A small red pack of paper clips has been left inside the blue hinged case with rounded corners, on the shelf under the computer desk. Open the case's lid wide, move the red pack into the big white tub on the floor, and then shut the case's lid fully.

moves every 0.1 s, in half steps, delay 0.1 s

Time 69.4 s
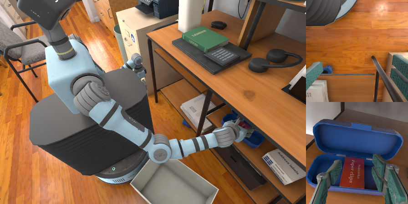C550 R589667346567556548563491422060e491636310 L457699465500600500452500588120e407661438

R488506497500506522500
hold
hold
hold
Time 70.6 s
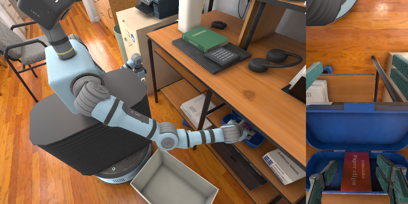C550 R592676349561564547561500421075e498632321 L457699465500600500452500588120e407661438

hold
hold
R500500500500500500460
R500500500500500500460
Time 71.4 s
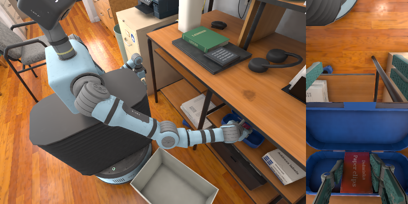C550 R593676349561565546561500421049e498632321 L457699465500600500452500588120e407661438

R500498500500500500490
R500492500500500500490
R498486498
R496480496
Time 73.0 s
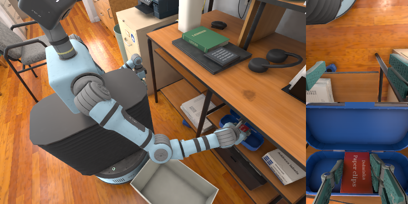C550 R584670342564560548561499421049e488637306 L459701465506600497458506591110e405661440

R406484459509490511500 L523516492492518475500
R403488469508492519500 L523516488492518475500
R406496485509494527500 L523514486491518473500
R414506500509496535500 L524512482491516473500
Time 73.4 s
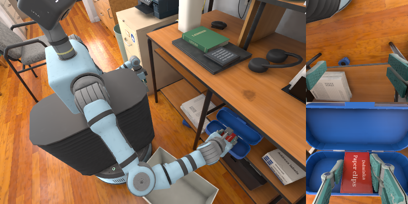C550 R564666333559559555564507424049e474625280 L465705463523597488474518595110e399662443

R421516511512500539500 L524514478493516472500
R429524519514500537500 L524512476493518472500
R434528524517500535500 L524510474491518473500
R439530530519500532500 L521508470491516473500
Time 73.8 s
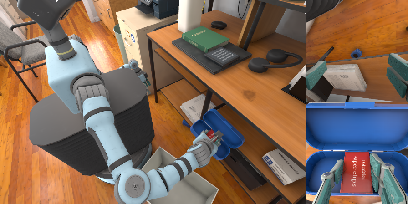C550 R547669335543567561560530426049e472611273 L470708459539590479491527596110e395662443

R439534536521498530500 L519506468493516472500
R440536544523498530500 L517506466493516472500
R442536548525496528500 L515504464491516473500
R441538554527496526500 L514504460491516471500
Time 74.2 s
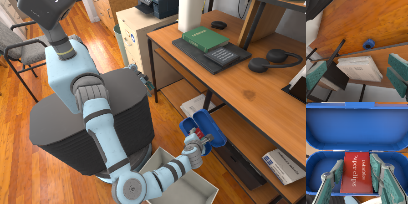C550 R534676342528564571550554432049e468620274 L475710452552580468509532594110e392663441

R443536558527496526500 L512502461491516473500
R446536561529496525500 L510498459491516473500
R448538565527496526500 L508496457493514471500
R452540567525498526500 L506496457493514471500
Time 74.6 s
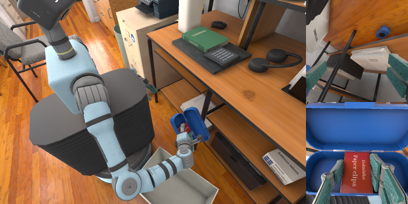C550 R521686357513550586538578449049e460641286 L478710442563564455529534589110e390663438

R454544571525500528500 L506496457491514471500
R458544570523500528500 L506494457491512471500
R463546572521500528500 L502492456491512471500
R465546574519500530500 L500490456493512471500
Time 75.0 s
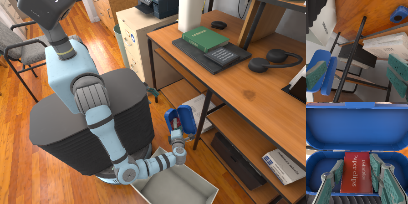C550 R512694370505536593523590464049e456652298 L479709434570548447543531585110e389664436

R467544577517502531500 L500490456493512472500
R469540579515500531500 L500490458494510474500
R470536585515500533500 L499494472496506482500
R468530589513500533500
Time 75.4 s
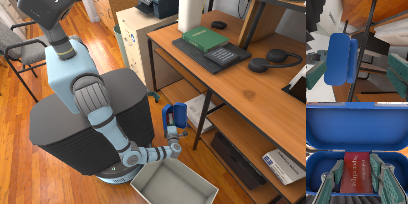C550 R504705390497519598498598481049e458660323 L479707424573529439557523579110e390664432

R466524592511500531500
R464520590511500531500
R457510572506500520500
R451498551
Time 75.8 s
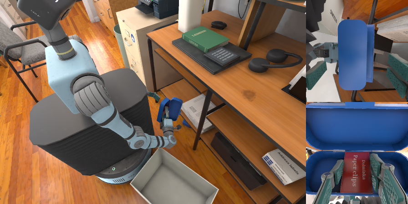C550 R496710409495507600475596491049e461660339 L479707423573528438557523579110e390664432

R455490534
R462490528
R472494521
R481494514
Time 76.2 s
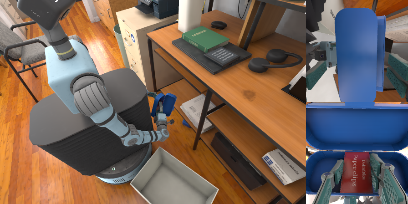C550 R487709417495509599474596490049e450663340 L479707423573528438557523579110e390664432

R490496505
R496498500
hold
hold
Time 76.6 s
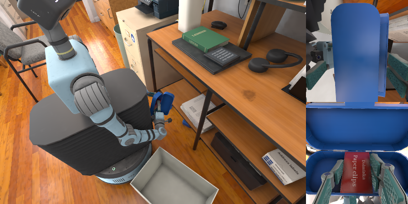C550 R486708418495509599474596490049e449663340 L479707423573528438557523579110e390664432

L500500500500500500460
L500500500500500500460
L500498500500500500460
L500498500500500500460
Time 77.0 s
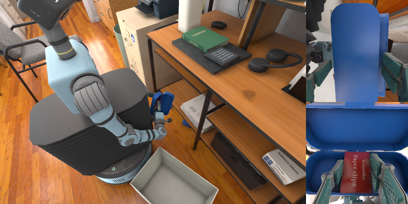C550 R486708418495509599474596490049e449663340 L479707423573528438557523579084e390664432

L500500502500500500460
L500500500500500500490
L500500500500500500490
L500500500500500500490
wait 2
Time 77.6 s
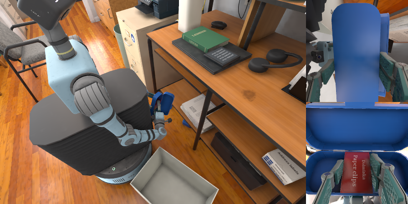C550 R486708418495509599474596490049e449663340 L479707423573528438558523578079e390664432

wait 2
R507500493
R513502489
R519504484
R522504480
hold
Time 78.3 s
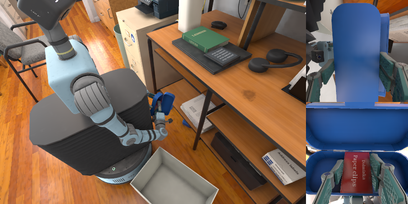C550 R487708417494508599474596491049e452663340 L481707422573528438557523579079e391664431

hold
hold
R515502487
hold
hold
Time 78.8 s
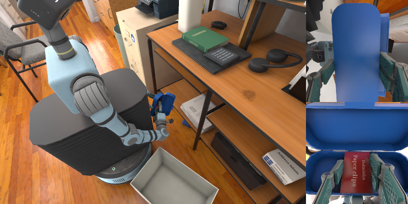C550 R488708417493508599474596491049e453663340 L481707422573528438558523578079e392664431

hold
hold
hold
hold
hold
R513504487
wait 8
R515504487
hold
